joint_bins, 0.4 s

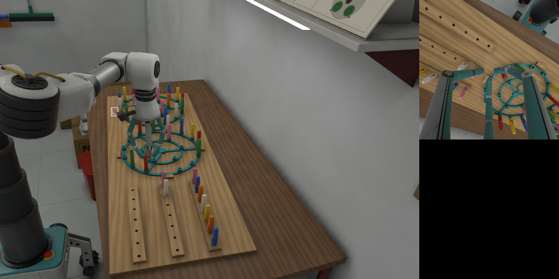R joints 77 54 -91 120 76 -85 -23, 502 -218 124, 1 -2 -100, 0 100 -2, 27, tips 0 -20 199, 17 10 199, -17 10 199. Torso joints 491. Base. Camera 436 -1111 769, 24 81 -54, 97 -24 7

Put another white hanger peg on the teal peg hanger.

125 135 132 100 134 135 93 40 128 128 128 128 128 128 128 128 128 128 128 128 128
